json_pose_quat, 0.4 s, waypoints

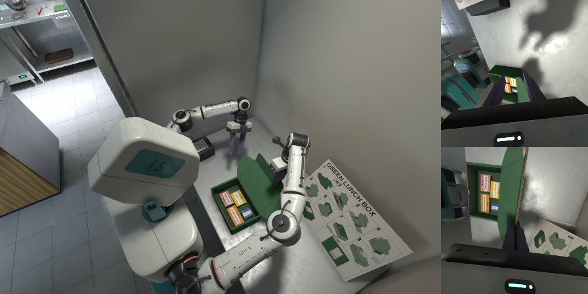R 542 -95 227, -15 2 -99, 98 -16 -15, 2. L 520 181 171, -40 -30 -87, 92 -10 -39, 50. Base. Camera 106 -349 1066, 32 53 -78, 82 -57 -4
{"right": {"position": [0.542, -0.095, 0.227], "rotation": [0.055, -0.761, -0.644, 0.050], "gripper": 0.002}, "left": {"position": [0.520, 0.181, 0.171], "rotation": [0.032, -0.697, -0.669, 0.256], "gripper": 0.050}, "base": [0.000, 0.000, 0.000]}

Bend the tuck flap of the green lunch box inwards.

{"right": {"position": [0.535, -0.094, 0.216], "rotation": [-0.102, -0.757, -0.639, -0.084], "gripper": 0.000}}
